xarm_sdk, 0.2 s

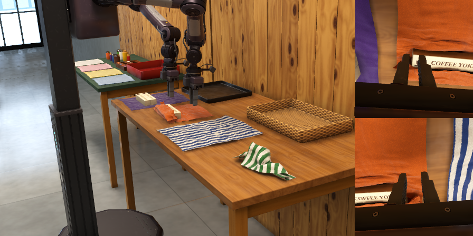R 429 -125 75, -7 0 -100, -5 -100 0, 23. L 399 63 77, -7 -3 -100, -5 -100 3, 14. Base. Camera -367 -1773 588, 38 87 -30, 91 -41 -6
right.set_servo_cartesian([428.7, -125.0, 74.9, 179.9, 3.8, -2.9])
right.set_gripper_position(175)
left.set_servo_cartesian([398.9, 62.7, 77.0, 178.2, 3.8, -2.8])
left.set_gripper_position(106)
base.move(0.0, 0.0, 0.0)

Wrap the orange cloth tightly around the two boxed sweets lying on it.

right.set_servo_cartesian([456.7, -129.1, 67.1, 179.8, 1.7, -2.9])
left.set_servo_cartesian([400.8, 42.8, 75.2, 173.6, 1.9, -3.1])
left.set_gripper_position(83)
base.move(-0.1, 0.1, 0.0)
